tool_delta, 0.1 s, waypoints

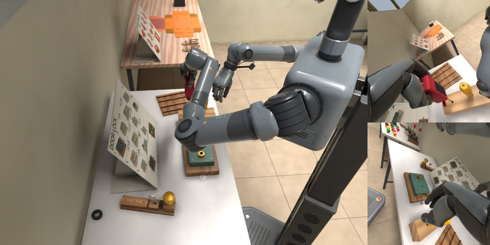R 178 802 1024, -1 100 0, -68 -1 -74, 24, tips 17 26 124, 25 67 125, 6 67 125, -13 40 67. L 26 735 1058, -1 100 5, 30 5 -95, 35, tips 5 -20 122, 26 -70 125, 6 -73 125, -14 -43 56. Base. Camera 1005, 0 69 73, 100 1 0

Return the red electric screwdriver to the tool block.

R500500500499500501501t500499500i500500500r500500500 L500501513500500500486t508468491i499516495m500516493r500501500 B500500500
